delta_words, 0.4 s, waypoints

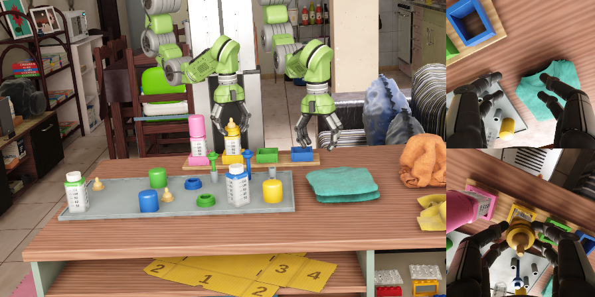R -11 476 1712, 0 100 0, 95 0 30, 36, tips 19 -27 146, 18 25 146, -18 27 146, -18 -27 146. L 238 491 1541, 0 100 0, 85 0 -53, 62, tips 18 39 147, 18 -39 147, -18 -39 147, -18 40 147. Base. Camera 594, -2 30 95, 100 8 0

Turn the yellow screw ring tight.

R left 3 up 34 near 9 tipaway 0 open 24t499490500i500513501m500509500r500489500 L left 40 up 38 near 44 tipnear 2 cw 1 tipleft 2 open 1t500500500i500500500m500500500r500500500 B500500500
